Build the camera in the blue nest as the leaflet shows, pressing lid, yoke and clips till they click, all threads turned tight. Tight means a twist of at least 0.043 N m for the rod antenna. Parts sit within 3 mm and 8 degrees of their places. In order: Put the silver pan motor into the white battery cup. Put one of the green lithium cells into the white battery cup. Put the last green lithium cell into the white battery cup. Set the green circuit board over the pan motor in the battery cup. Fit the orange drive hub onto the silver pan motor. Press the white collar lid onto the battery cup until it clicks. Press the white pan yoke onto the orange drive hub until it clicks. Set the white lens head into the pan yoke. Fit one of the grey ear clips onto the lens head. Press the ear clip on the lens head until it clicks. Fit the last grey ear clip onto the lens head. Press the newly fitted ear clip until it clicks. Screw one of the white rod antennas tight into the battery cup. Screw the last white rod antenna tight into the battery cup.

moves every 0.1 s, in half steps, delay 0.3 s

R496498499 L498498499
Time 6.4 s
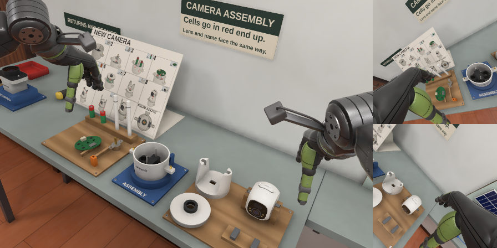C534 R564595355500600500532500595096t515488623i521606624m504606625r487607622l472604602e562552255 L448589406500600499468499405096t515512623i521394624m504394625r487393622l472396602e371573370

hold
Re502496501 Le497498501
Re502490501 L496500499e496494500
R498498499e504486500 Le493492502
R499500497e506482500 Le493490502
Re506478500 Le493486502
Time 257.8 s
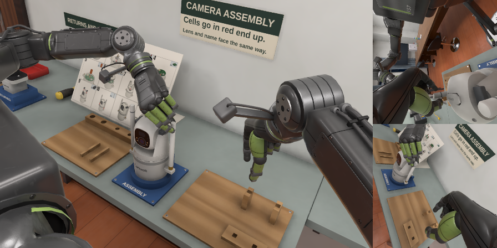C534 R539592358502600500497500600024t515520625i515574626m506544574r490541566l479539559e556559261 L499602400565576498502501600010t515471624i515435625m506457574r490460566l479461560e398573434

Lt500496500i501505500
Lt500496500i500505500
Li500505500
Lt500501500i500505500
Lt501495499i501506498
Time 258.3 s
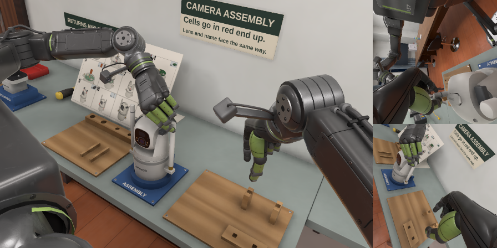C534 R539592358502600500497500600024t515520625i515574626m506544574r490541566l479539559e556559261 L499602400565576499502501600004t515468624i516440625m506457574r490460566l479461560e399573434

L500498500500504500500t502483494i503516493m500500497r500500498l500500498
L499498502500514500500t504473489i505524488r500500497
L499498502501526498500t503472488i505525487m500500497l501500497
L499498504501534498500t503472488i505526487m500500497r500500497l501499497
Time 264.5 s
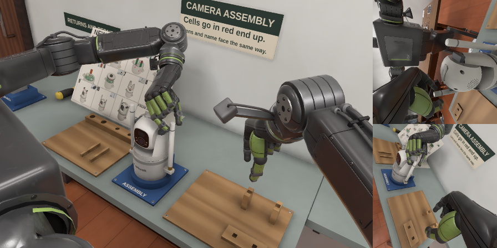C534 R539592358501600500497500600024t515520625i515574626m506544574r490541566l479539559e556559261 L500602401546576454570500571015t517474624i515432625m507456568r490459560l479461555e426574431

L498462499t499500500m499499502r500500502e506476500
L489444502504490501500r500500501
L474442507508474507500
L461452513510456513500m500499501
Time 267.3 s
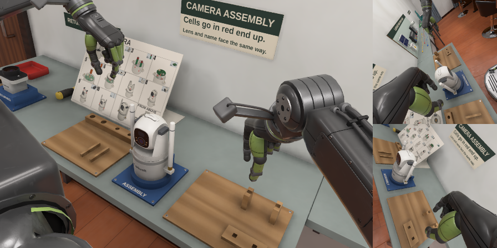C534 R539592358502600500497500600024t515520625i515574626m506544574r490541566l479539559e556559261 L457580424501600500408501539014t515473625i515433626m506457574r490460566l479461559e366558426

hold
hold
hold
hold
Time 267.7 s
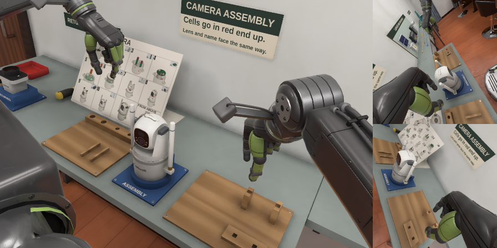C534 R539592358502600500497500600024t515520625i515574626m506544574r490541566l479539559e556559261 L457580424501600500408501539014t515473625i515433626m506457574r490460566l479461559e366558426

hold
hold
hold
hold
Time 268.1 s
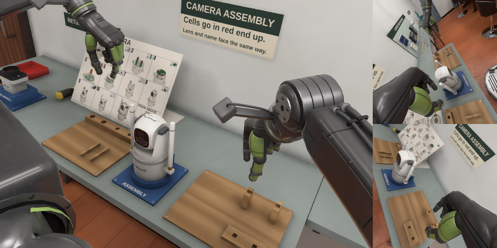C534 R539592358502600500497500600024t515520625i515574626m506544574r490541566l479539559e556559261 L457580424501600500408501539014t515473625i515433626m506457574r490460566l479461559e366558426

done
